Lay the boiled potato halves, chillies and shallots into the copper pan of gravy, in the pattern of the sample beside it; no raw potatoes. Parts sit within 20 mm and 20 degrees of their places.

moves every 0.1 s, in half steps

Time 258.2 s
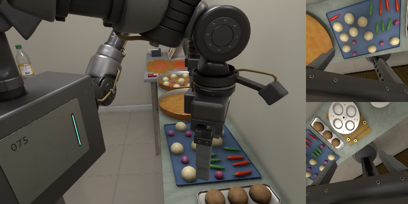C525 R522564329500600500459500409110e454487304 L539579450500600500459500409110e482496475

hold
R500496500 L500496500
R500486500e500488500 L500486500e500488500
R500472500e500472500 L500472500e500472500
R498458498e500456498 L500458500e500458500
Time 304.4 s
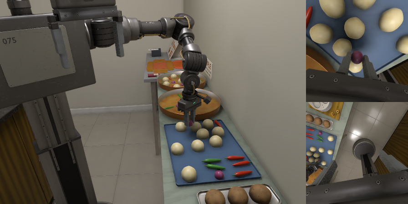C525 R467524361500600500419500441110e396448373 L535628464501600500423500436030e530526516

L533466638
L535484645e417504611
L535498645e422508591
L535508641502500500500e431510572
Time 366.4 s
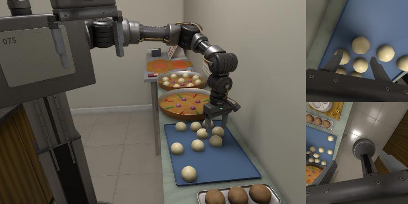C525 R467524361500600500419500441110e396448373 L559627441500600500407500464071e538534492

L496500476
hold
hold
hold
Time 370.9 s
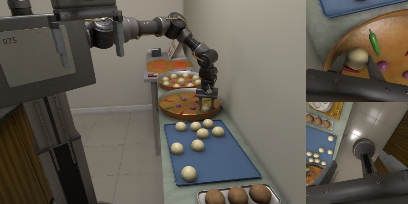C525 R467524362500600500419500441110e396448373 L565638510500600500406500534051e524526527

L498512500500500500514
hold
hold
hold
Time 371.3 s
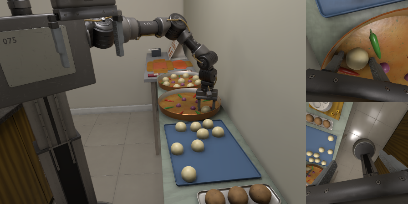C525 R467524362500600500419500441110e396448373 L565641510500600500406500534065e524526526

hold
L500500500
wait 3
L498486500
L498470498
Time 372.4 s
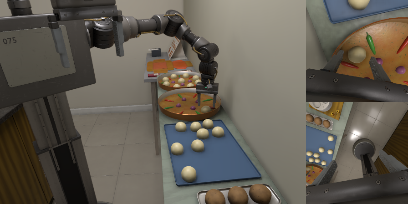C525 R467524362500600500419500441110e396448373 L565630507500600500406500535068e521522531

L483462393495516490500
L483484389495518490500
L483504393495516490500
L483512397497514492500
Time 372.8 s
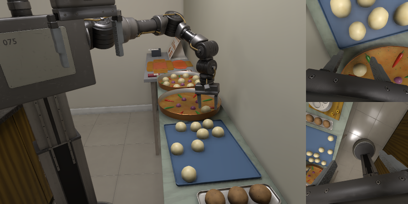C525 R467524362500600500419500441110e396448374 L561624486508600496411509545069e523523529

L485514421498510494500
L489508445498506496500
L496504476
hold
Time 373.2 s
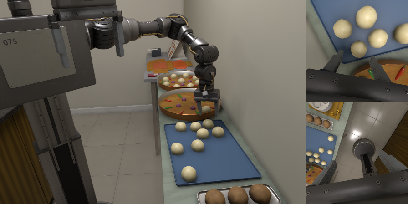C525 R467524361500600500419500441110e396448374 L559626474511599494414512549069e526526524

L498500500
hold
hold
L502510498
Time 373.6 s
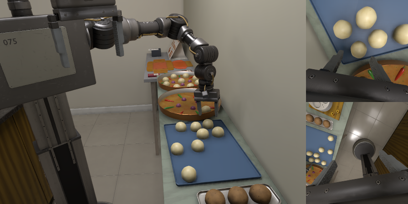C525 R467524362500600500419500441110e396448374 L559626474511599494414512549069e526526524

L502524498500502500500
L500544498
L500556500e511514479
L500552500e513510479
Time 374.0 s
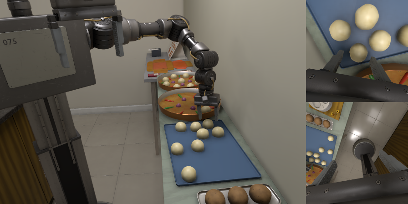C525 R467524362500600500419500441110e396448374 L560633473510599494414512550069e528528521

L500540500500500500497
L500526500
L498516500
L498508502500500500497
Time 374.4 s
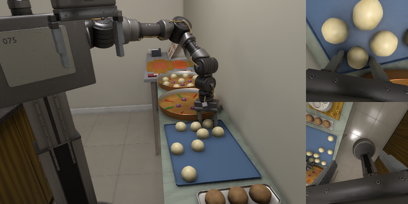C525 R467524362500600500419500441110e396448374 L560640474510599494414512550066e529530518

L500502500
L500500500500500500497
hold
L500498498500500500497
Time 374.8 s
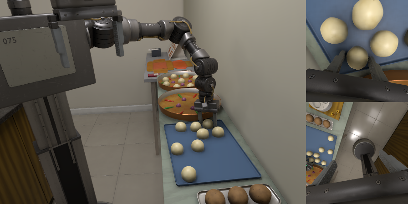C525 R467524362500600500419500441110e396448374 L560640474510599494414512550060e529530518

hold
L500498500500500500497
hold
L500500500500500500497
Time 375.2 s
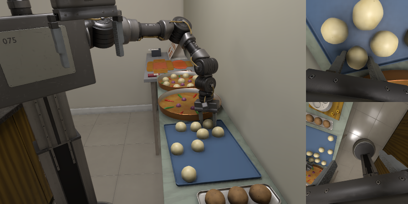C525 R467524362500600500419500441110e396448374 L560640474510599494414512550054e529530518

hold
L498498500
L498486500
L500470504500500500497
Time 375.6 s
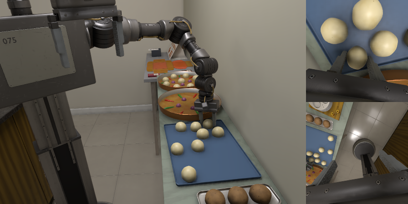C525 R467524362500600500419500441110e396448374 L560639474510599494414512550052e529530518

L507446520500498500509
L511428545500496500497
L523428580500486500500
L529442608500474500500
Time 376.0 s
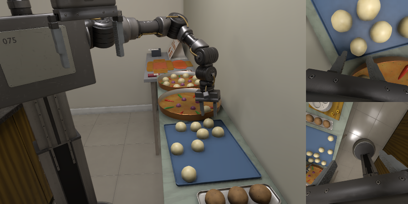C525 R467524361500600500419500441110e396448374 L562628481510599494413512547051e524524526

L538462627500460498500
L540480633500454498497
L528494590500468500500
L512500539500486500497
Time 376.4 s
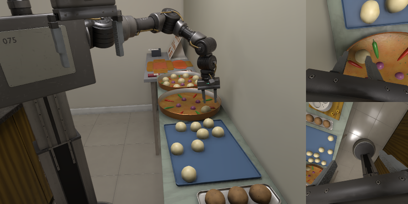C525 R467524362500600500419500441110e396448374 L569623504512599497404512523044e518520535

hold
L498498498502500500497
hold
L498500500500500500497
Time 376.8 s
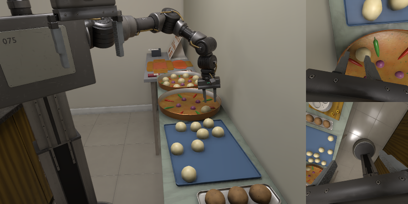C525 R467524361500600500419500441110e396448374 L569622504512599497403512523038e518520535

L500500500
L500500500500500500497
L500500500500500500500
L500500498500500500497
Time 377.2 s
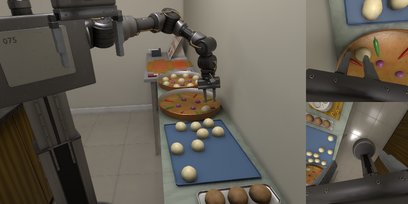C525 R467524362500600500419500441110e396448374 L569623504512599497403512523032e518520535

hold
L498498500500500500497
hold
L500498500500500500497
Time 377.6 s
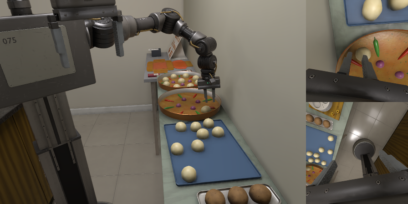C525 R467524362500600500419500441110e396448374 L569623504512599497403512522026e518520535

L500500500
L500500498500500500497
hold
L500498500500500500497
